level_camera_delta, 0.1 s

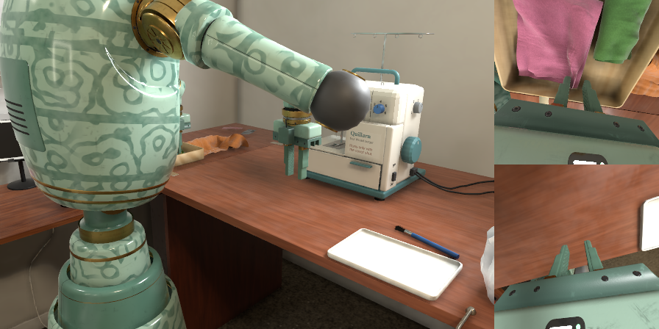R 117 312 909, 2 100 -1, 65 -2 -76, 30. L -243 373 1299, -1 100 0, 72 1 69, 24. Base. Camera 416, 0 31 95, 100 0 0

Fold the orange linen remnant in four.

R500500500 L501491501500500500500
